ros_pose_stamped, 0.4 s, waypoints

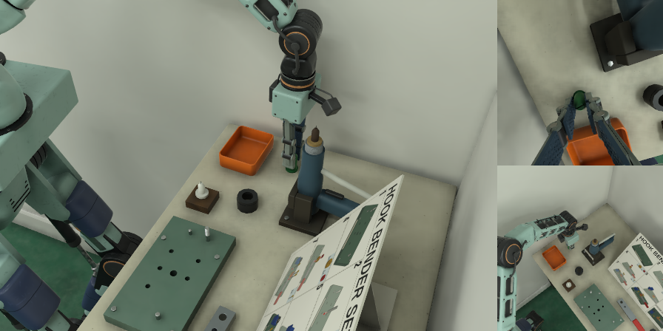R 544 213 40, 0 -1 -100, -21 -98 1, 19. Base. Camera 682 -602 791, -20 70 -69, 96 27 0
pose: {position: {x: 0.5440, y: 0.2129, z: 0.0397}, orientation: {x: 0.994, y: -0.108, z: 0.001, w: 0.003}}
gripper: {position: 0.0192}
base: {forward: 0.0000, left: 0.0000, turn_left: 0.000}

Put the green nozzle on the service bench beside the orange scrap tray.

pose: {position: {x: 0.5440, y: 0.2129, z: 0.0378}, orientation: {x: 0.994, y: -0.108, z: -0.001, w: 0.006}}
gripper: {position: 0.0384}
